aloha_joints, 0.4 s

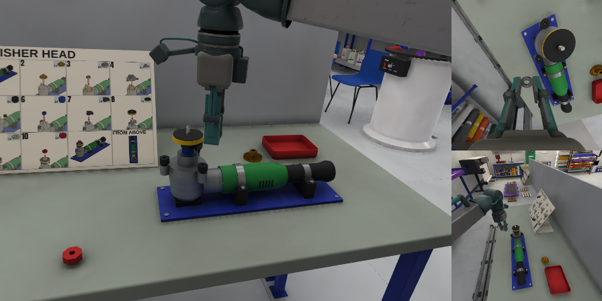R joints 35 97 190 190 0 -96 -13, 731 -483 197, 0 -1 -100, -37 -93 0, 22. Torso joints 687. Base. Camera 846 -4 403, -25 -86 -44, -97 25 7
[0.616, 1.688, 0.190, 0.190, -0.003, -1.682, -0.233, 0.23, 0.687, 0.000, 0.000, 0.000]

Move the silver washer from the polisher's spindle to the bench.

[0.584, 1.576, 0.168, 0.168, -0.001, -1.573, -0.201, 0.19, 0.687, 0.000, 0.000, 0.000]
